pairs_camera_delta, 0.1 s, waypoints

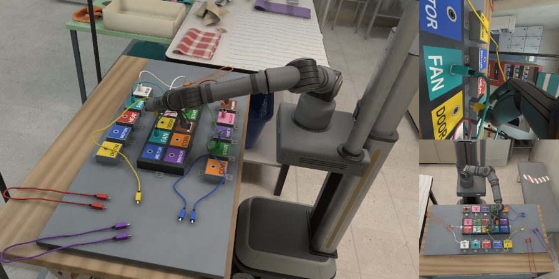R -180 -98 1163, -14 8 99, -99 -5 -13, 3, tips 13 27 104, 14 47 105, 6 38 53. Base. Camera 780, 9 -77 -63

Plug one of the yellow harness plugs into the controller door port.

position x=+21 y=+10 z=+0 rotation rx=+0.0 ry=+0.0 rz=-0.1 grip=-3 thumb thumb_x=+1 thumb_y=+13 thumb_z=-4 index index_x=+2 index_y=-12 index_z=-5 middle middle_x=+0 middle_y=+0 middle_z=+0 | base forward=+0 left=+0 turn_left=+0.0
